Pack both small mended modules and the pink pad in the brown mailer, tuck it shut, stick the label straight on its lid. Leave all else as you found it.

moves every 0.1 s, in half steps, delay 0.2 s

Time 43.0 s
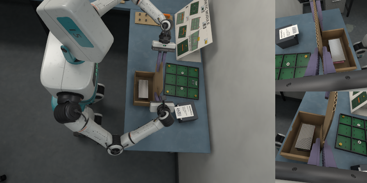C569 R564780347498570572600500502007e504765269 L565765378498571429400499503021e509711473

L501498502
L500492516
L501484535
L502474553
L507470564e471486524
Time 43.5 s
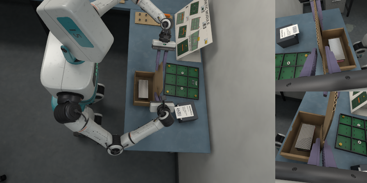C569 R564780347498570572600500502007e504765269 L566764380498571429400499503024e509711474

L519486565
L532512560500500500476
L533536547
L523552533
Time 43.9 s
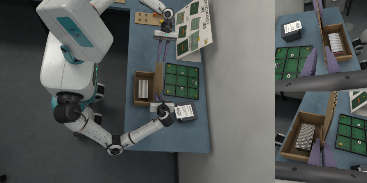C569 R564780347499570572600500502007e503765269 L569760394498571429400500502024e504710478

L500558516
L479556506
L459540502
L448522497
